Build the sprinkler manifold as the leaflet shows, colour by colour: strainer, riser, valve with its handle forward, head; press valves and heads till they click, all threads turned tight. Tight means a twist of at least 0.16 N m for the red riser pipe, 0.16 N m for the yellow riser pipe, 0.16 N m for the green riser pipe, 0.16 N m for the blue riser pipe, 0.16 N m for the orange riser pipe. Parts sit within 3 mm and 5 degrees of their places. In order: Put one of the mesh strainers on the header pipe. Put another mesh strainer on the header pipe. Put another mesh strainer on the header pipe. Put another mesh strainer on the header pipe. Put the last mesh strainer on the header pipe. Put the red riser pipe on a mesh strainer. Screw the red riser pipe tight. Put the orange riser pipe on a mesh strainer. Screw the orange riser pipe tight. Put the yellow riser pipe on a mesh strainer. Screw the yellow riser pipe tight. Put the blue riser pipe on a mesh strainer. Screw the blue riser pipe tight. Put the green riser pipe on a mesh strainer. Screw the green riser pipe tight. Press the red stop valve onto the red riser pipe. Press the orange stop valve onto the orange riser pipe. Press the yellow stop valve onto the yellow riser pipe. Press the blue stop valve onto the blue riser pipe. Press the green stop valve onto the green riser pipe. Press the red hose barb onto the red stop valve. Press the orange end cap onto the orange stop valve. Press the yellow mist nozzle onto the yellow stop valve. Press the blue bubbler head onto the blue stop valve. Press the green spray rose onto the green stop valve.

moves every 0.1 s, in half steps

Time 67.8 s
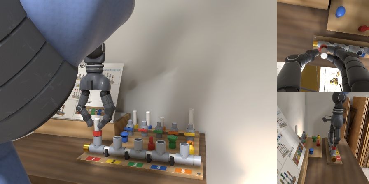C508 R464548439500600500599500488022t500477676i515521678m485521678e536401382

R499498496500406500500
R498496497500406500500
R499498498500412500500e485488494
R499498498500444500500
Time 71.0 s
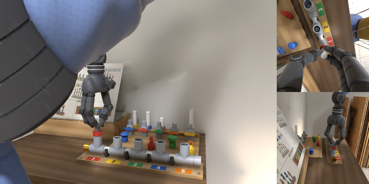C508 R465549439500600500430500429005t500485676i515513678m485513678e546412385

R498496497500592500500
R498496497502592499500e512516503
R498496497502592499500
R496496498500592500500e512516503
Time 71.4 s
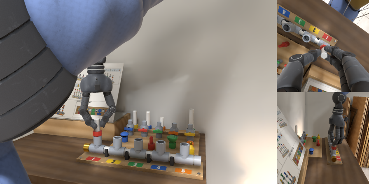C508 R466549439500600500400501492005t500485676i515513678m485513678e549416386

R496496498500592500500
R496496498500592500500e511516504
R494496499500592500500
R494496499500590500500e508514504
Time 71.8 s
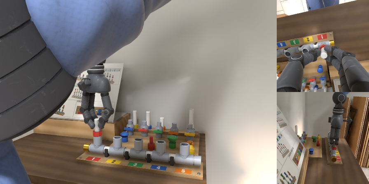C508 R465549438500600500419500559005t500485676i515512678m485513678e551419387

R494496499500590500500
R494496499500592500500e511516504
R494496499500588500500
R496496501502556499500
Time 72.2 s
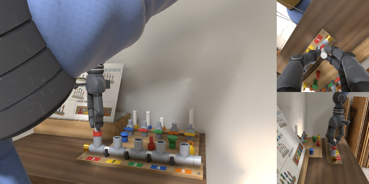C508 R465549438500600500471501596005t500485676i515512678m485513678e552422388

R496496501502520499500
hold
hold
Rt500511496i500493497m500492497
R497496502500496500500t500501500i500499500m500499500
